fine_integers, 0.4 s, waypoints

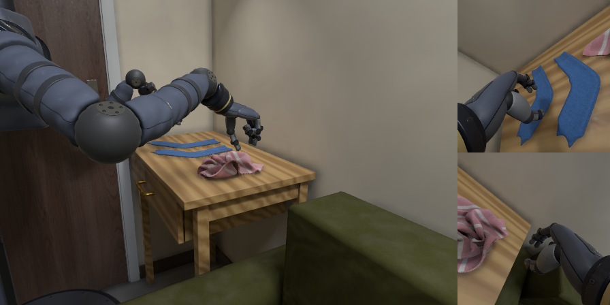R 609 -236 933, 21 3 -98, 97 14 21, 35, tips 15 22 124, 24 72 125, 6 71 125, -10 40 66, -21 39 60. L 523 254 911, 12 1 -99, -98 -17 -12, 50, tips 15 -15 125, 23 -79 125, 6 -79 126, -10 -40 66, -21 -39 60. Base. Camera 218 -963 1144, 41 87 -28, 91 -42 0
60900,-23596,93302,19621,22639,2424,3516,1501,2163,12421,2359,7223,12546,597,7136,12533,-970,4032,6606,-2142,3899,5957,52325,25360,91101,-23358,19621,-1277,4962,1524,-1453,12465,2346,-7881,12517,605,-7949,12554,-964,-4029,6615,-2136,-3902,5962,0,0,0

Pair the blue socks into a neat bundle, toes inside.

60893,-23612,93343,19616,22633,2421,3541,1516,2138,12437,2368,7146,12555,598,7075,12491,-977,4051,6528,-2117,3901,5945,47602,36194,88398,-24628,18986,-435,4997,1533,-1390,12389,2335,-7889,12515,681,-7906,12485,-965,-4031,6621,-2095,-3902,5901,-11,0,-4
